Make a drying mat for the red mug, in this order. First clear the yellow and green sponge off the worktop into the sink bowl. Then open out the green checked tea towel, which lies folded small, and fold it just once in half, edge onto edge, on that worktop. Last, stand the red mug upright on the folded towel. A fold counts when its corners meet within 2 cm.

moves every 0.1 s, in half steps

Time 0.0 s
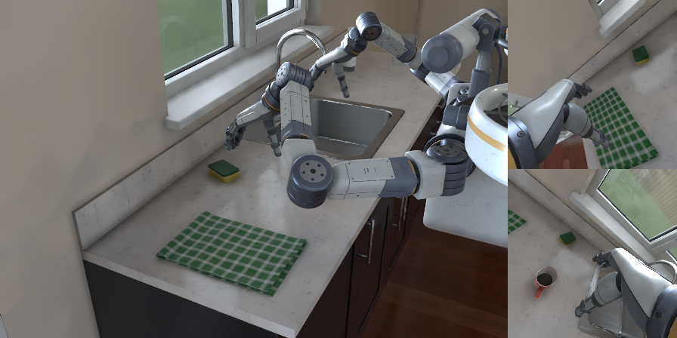C529 R546639610500600500412500548096t515488623i521606624m504606625r487607622l472604602e622627619 L493645535500600501587500451096t515512623i521394624m504394625r487393622l472396602e517630462

hold
R499500499
R495504494494498500500
R488508484486498502500
R480514472479496503500
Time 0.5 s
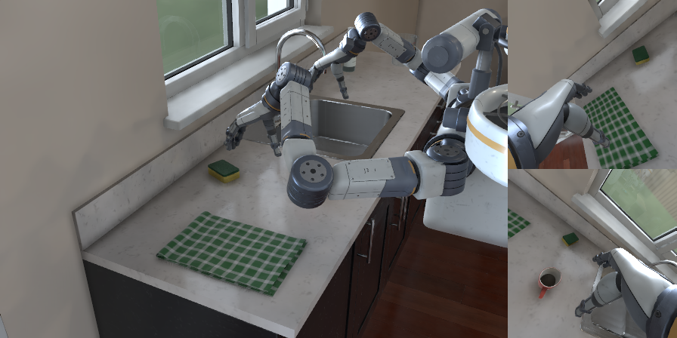C529 R544640608499600495412502547096t515488623i521606624m504606625r487607622l472604602e621627619 L493645535500600501587500451096t515512623i521394624m504394625r487393622l472396602e517630462

R472518460469496504500
R465518450459496505500
R460516442452496506500e486516499
R455514433440498506500
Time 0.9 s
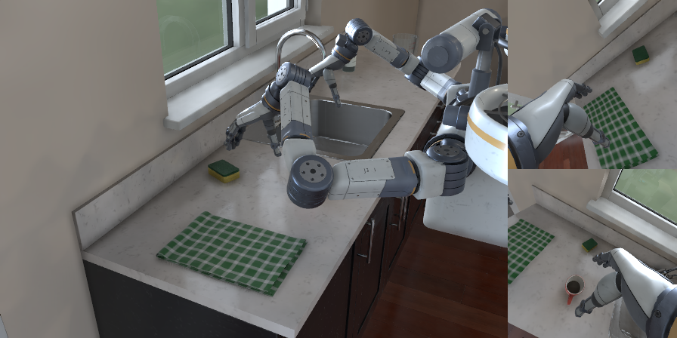C529 R537643596497594466410512542096t515488623i521606624m504606625r487607622l472604602e617630619 L493645535500600501587500451096t515512623i521394624m504394625r487393622l472396602e517630462

R452506427430500504500
R450494427422504504500e478532493
R445482431411510503500e479534492
R442468442402516500500e476540489
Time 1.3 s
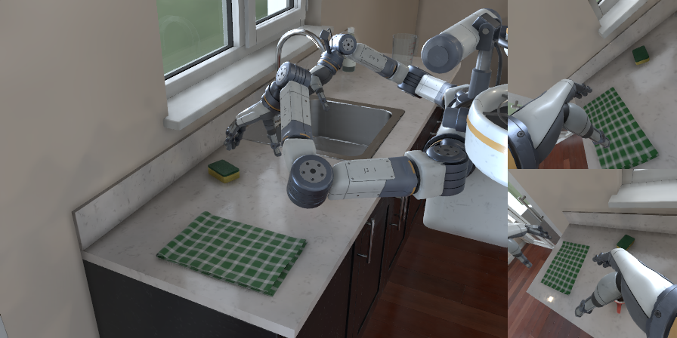C529 R526641578493559419411532531096t515488623i521606624m504606625r487607622l472604602e612637617 L493645535500600501587500451096t515512623i521394624m504394625r487393622l472396602e517629462

R435454459397522497500e475540488
R429444484393526492500e475540485
R424436512387530489500e474538483
R417432540382532486500e473532482
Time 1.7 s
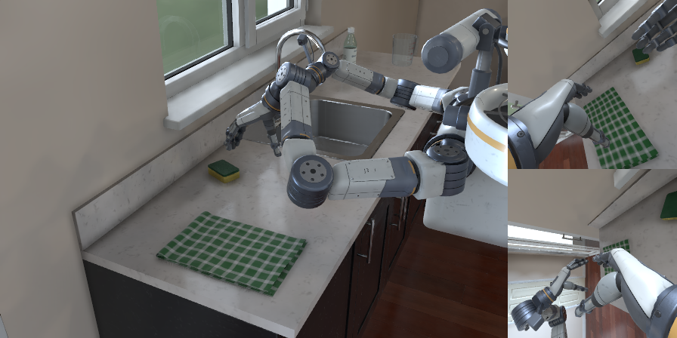C529 R509626573476482405418556510096t515488623i521606624m504606625r487607622l472604602e606646614 L493645535500600501587500451096t515512623i521394624m504394625r487393622l472396602e517630462

R418436567385534483500e473524482
R415442588381534479500e468518480
R420452603382532478500e466508480
R424470610384530476500e464498481
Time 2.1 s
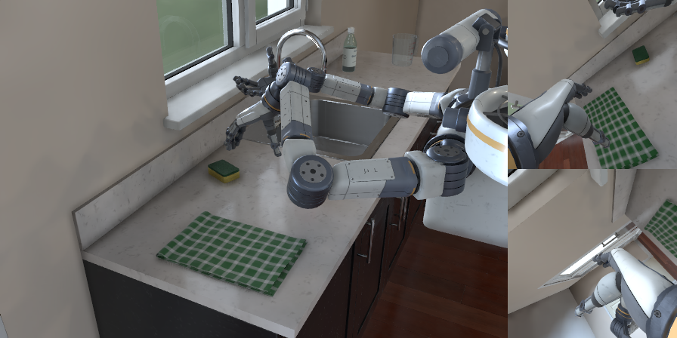C529 R490611593450423460425562475096t515488623i521606624m504606625r487607622l472604602e598650609 L493645535500600501587500451096t515512623i521394624m504394625r487393622l472396602e517630462

R428488609384530476500e463488483
R436508599388526475500e464484481
R445528585392524474500
R453544567398522474500
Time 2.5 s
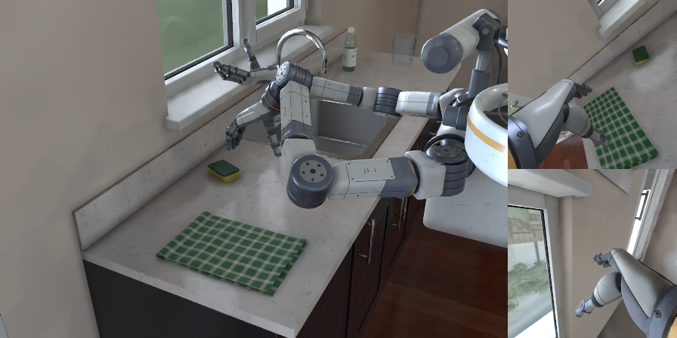C529 R475613618435434538427540444096t515488623i521606624m504606625r487607622l472604602e590647605 L493645535500600501587500451096t515512623i521394624m504394625r487393622l472396602e517630462

R461558549399522473500e466474480
R470568530405520473500e467476479
R480574510413518473500e471476480
R489572497422518474500e475476482
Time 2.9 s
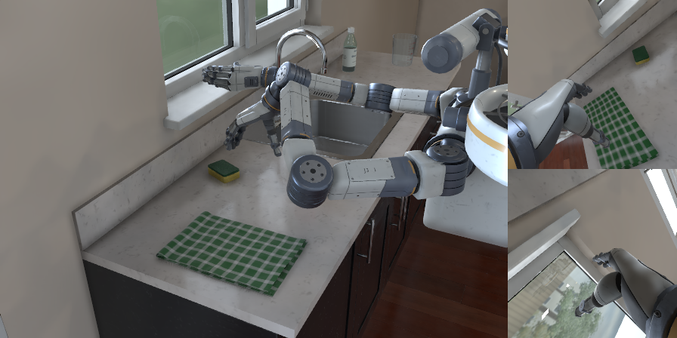C529 R468630628436491577423511437096t515488623i521606624m504606625r487607622l472604602e583642600 L493645535500600501587500451096t515512623i521394624m504394625r487393622l472396602e517629462

R496566484430516474500e478480482
R501562475437514476500e480482483
R504554469444512478500e484482485
R507542469454512480500e485480487
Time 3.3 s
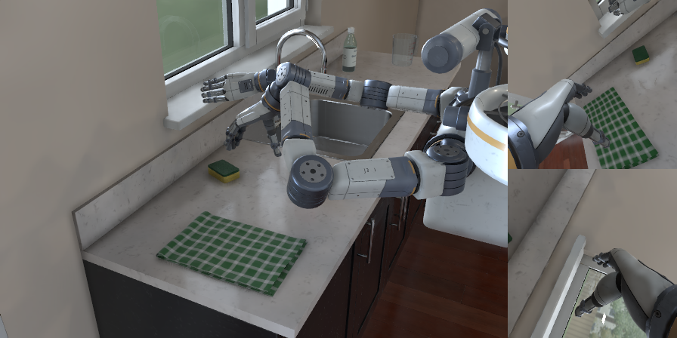C529 R469646623448540576417497445096t515488623i521606624m504606625r487607622l472604602e579638597 L493645535500600500587500451096t515512623i521394624m504394625r487393622l472396602e517629462

R508536471463510483500e488484490
R508526476471508486500
R507518480479506489500
R503510486486502494500
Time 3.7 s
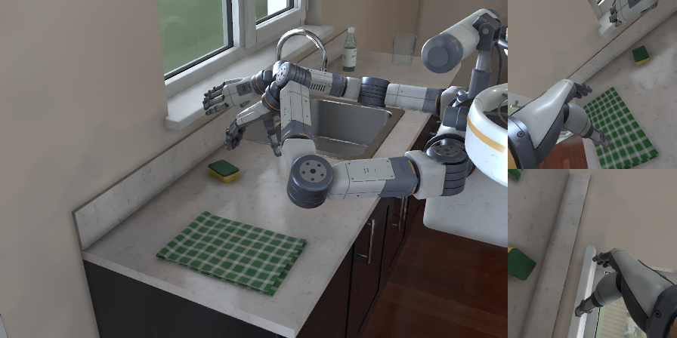C529 R471653617459562567413495451096t515488623i521606624m504606625r487607622l472604602e576635594 L493645535500600500587500451096t515512623i521394624m504394625r487393622l472396602e517629462

hold
hold
R500500500
R500504500 L500504500
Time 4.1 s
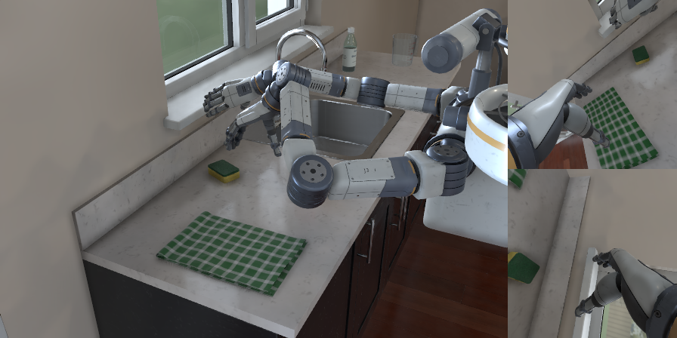C529 R471654616460564565413495451096t515488623i521606624m504606625r487607622l472604602e576635594 L493645535500600501587500451096t515512623i521394624m504394625r487393622l472396602e517629462

R500514500e501512501 L500514500e500514500
R500530500e501528501 L500530500e499532501
R500542500e499538501 L500540500e499542499
R500550500e500546500 L500550500e500546497
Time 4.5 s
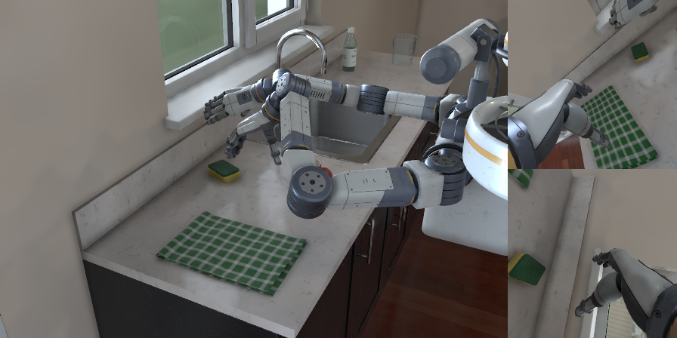C529 R471660616460564565413495451096t515488623i521606624m504606625r487607622l472604602e577641594 L493651535500600501587500451096t515512623i521394624m504394625r487393622l472396602e517635462

R501544501e501542501 L500544500e500540497
R500538500e499534501 L500538500e499536499
R500536500e497536500 L500536500e499536499
R500538500e496542498 L500540500e499540501
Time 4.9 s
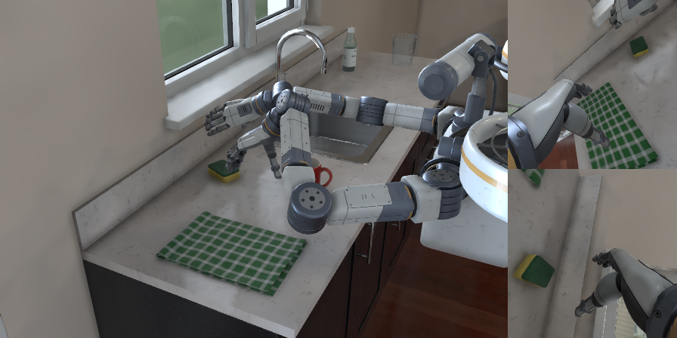C529 R471670616460564565413495451096t515488623i521606624m504606625r487607622l472604602e577650595 L493662535500600501587500451096t515512623i521394624m504394625r487393622l472396602e517644462

R500540500e500542500 L500540500e499542501
R500542500e500540500 L500540500e500540500
R500536500e500536500 L500536500e500536500
R500536500e500536500 L500536500e499536501
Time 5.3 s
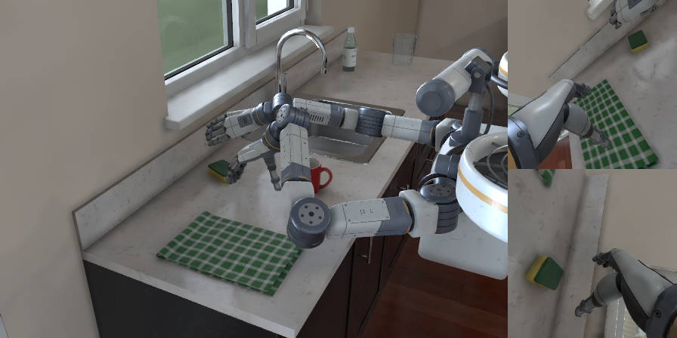C529 R471679616460564565413495451096t515488623i521606624m504606625r487607622l472604602e577658594 L493670535500600501587500451096t515512623i521394624m504394625r487393622l472396602e517653462

R500536500e500536500 L500536500e500536500
R500534500e500534500 L500534500e500534500
R500524500e500528500 L500524500e499530501
R500512500e497516500 L500512500e497518503
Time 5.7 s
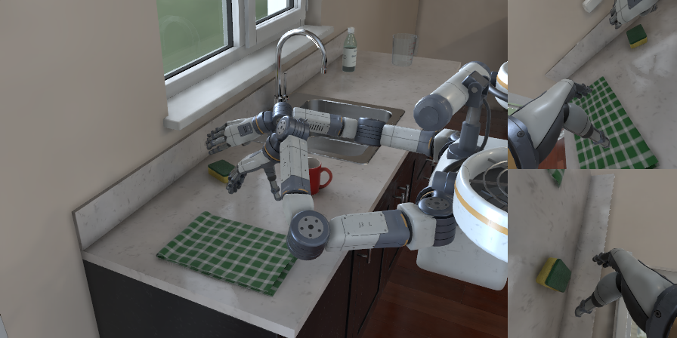C529 R471685616460564565413495451096t515488623i521606624m504606625r487607622l472604602e577666595 L493677535500600501587500451096t515512623i521394624m504394625r487393622l472396602e517660462

hold
hold
hold
L500502500
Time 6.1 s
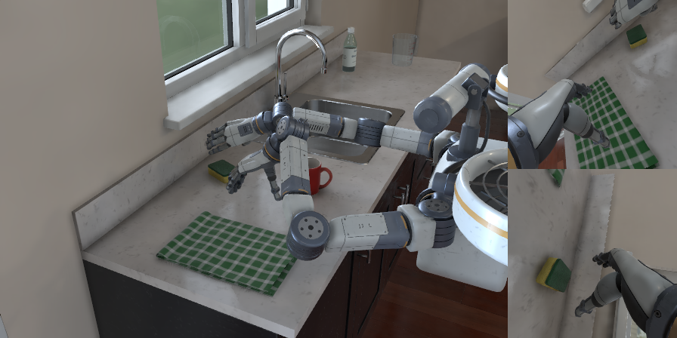C529 R471685616460564565413495451096t515488623i521606624m504606625r487607622l472604602e576666594 L493677535500600501587500451096t515512623i521394624m504394625r487393622l472396602e517661462

R500502500t500504501i500496501m500495500r500495500l500497502
R501512501
R500526503i500496501m500495500r500495500l500497502
R498544504t500506501i500497501m500500501
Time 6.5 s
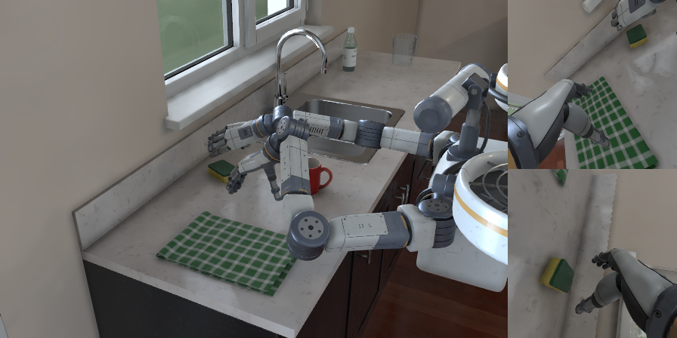C529 R471689616459564565413494451094t515492624i521601625m504601625r488601622l472601604e577668595 L493677535500600501587500451096t515512623i521394624m504394625r487393622l472396602e517661462

R498558504t500501500i500499500m500499500
R500560506
R500556503
R500552500
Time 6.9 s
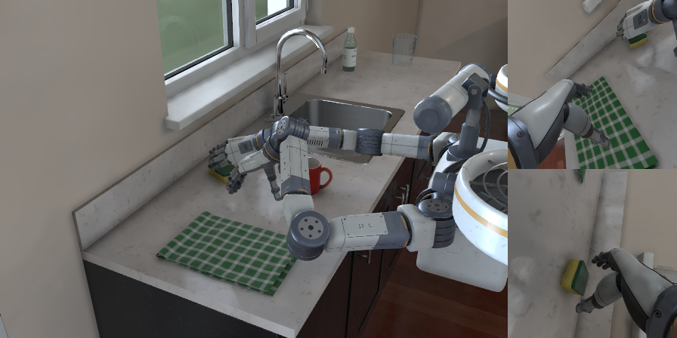C529 R471701617459564565413495451092t515493624i521600625m504600625r488601622l472601604e577674594 L493677535500600501587500451096t515512623i521394624m504394625r487393622l472396602e517661462

R500548500
R500538503
R500528500
R500516497
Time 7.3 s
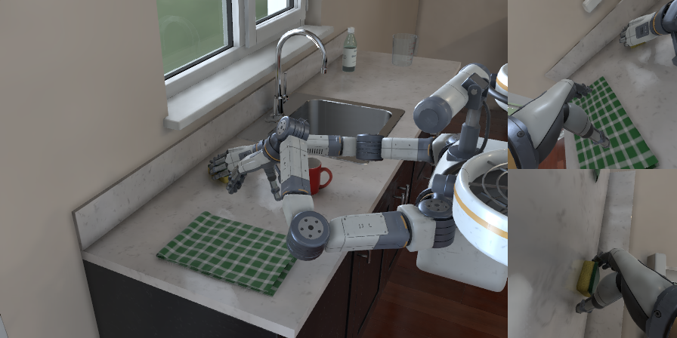C529 R471709617459564565413495451093t515493624i521600625m504600625r488601622l472601604e577678593 L493677535500600501587500451096t515512623i521394624m504394625r487393622l472396602e517661462

R500506500
R500502500
Rt500506500i500495500m500495500r500495500l500497502
Rt500513500i500488500m500488500r500488500l501491504
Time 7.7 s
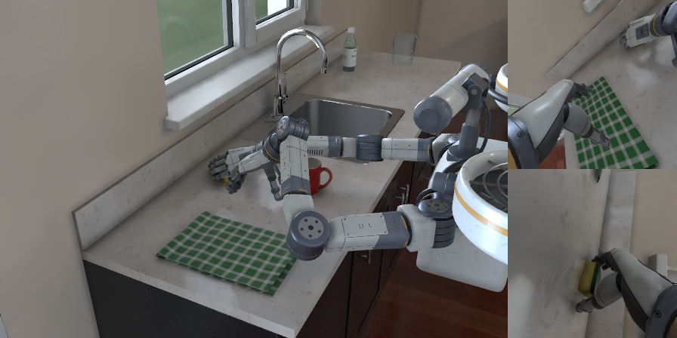C529 R471709617459564565413494451086t515496624i521597626m504598625r488598622l472599605e577678593 L493677535500600501587500451096t515512623i521394624m504394625r487393622l472396602e517661462

Rt500513500i500488500m500488500r500488500l501491504
Rt500512500i500489500m500488500r500488500l500492503
Rt500513500i500488500m500488500r500488500l500490502
Rt500513500i500488500m500488500r500488500l500487501
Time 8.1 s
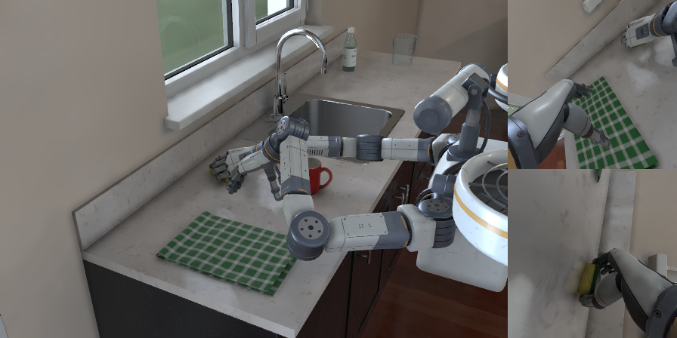C529 R471709617459564565413495451058t516510624i521582626m504583626r488581622l473586610e577678593 L493677535500600501587500451096t515512623i521394624m504394625r487393622l472396602e517661462

Rt499512500i500489500m500488500r500488500l500488500
Rt500499500r500496500l500495499
Rt500504499i500498499m500498499r500498500l500497500
Rt500510499i500496499m500498499r500499500l500497500
